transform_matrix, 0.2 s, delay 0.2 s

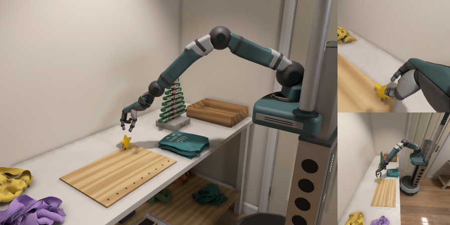R 646 421 863, -5 35 -94, 99 15 0, 12, tips 15 28 125, 16 66 125, 6 43 75. Base. Camera -277 1249 1371, 59 -73 -33, -78 -63 0
matrix: -0.138 0.989 -0.047 0.646 0.926 0.146 0.347 0.421 0.350 0.005 -0.937 0.863; gripper: 0.012; thumb: 0.015 0.028 0.125; index: 0.016 0.066 0.125; middle: 0.006 0.043 0.075
base: 0.000 0.000 0.000

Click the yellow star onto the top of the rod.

matrix: -0.135 0.990 -0.048 0.646 0.923 0.143 0.356 0.432 0.359 0.004 -0.933 0.858; index: 0.015 0.066 0.125
